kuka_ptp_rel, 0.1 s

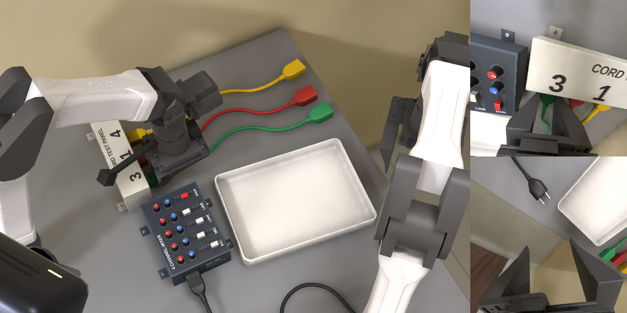R joints 1 26 73 81 89 -1, 400 -292 118, -1 2 -100, -3 100 2, 75. L joints 36 15 109 54 91 -7, 301 136 29, 4 -2 -100, 67 74 2, 25. Camera -198 -225 1120, 46 19 -87, 33 -94 -3

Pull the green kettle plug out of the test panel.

L: PTP_REL {A1 0.24, A2 0.03, A3 -0.02, A4 0.04, A5 -0.09, A6 -1.03}
L: GRIP(14.6)
